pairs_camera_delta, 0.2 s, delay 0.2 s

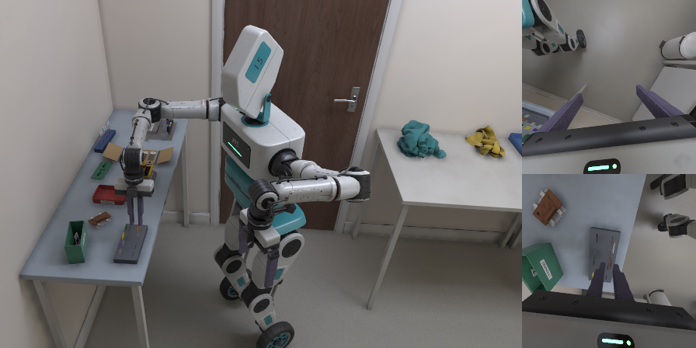R -461 175 1639, -8 90 42, 100 7 3, 19. L -15 256 1240, -7 80 60, 52 54 -66, 128. Base. Camera 1262, 7 -80 -60

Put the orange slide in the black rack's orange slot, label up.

R: position x=-1 y=+8 z=+8 rotation rx=-0.1 ry=+0.0 rz=+0.1 | L: position x=+0 y=+0 z=+0 | base forward=+0 left=+0 turn_left=+0.0
